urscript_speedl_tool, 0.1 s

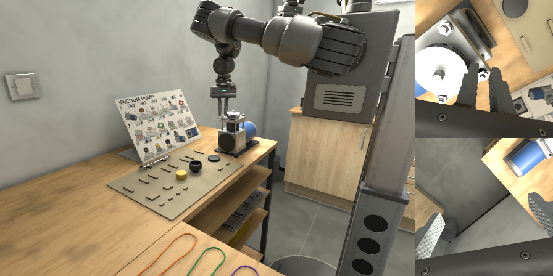R 377 -88 1179, -1 100 0, -91 -1 -41, 110. L 70 248 1028, 0 100 0, -99 0 -12, 15. Base. Camera 444, 0 34 94, 100 0 0

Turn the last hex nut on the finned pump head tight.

speedl(in_tool([0.000, 0.000, 0.000, 0.00, 0.00, 0.00]), a=5) # right
rq_move(0) # right
speedl(in_tool([-0.001, 0.002, 0.009, 0.00, 0.00, 0.00]), a=5) # left
rq_move(220) # left
set_base([0.000, 0.000, 0.00])
